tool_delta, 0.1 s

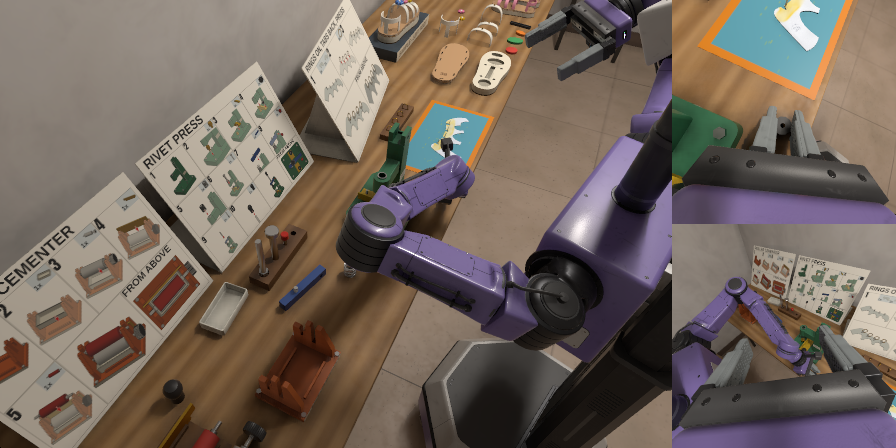R 378 443 792, -85 46 -24, -30 -6 95, 94. L 277 864 878, 14 78 61, 98 -1 -21, 22. Base. Camera 1649, 0 75 66, 100 0 0

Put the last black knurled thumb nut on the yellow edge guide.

R500500500 L524500470499500502490 B500500500
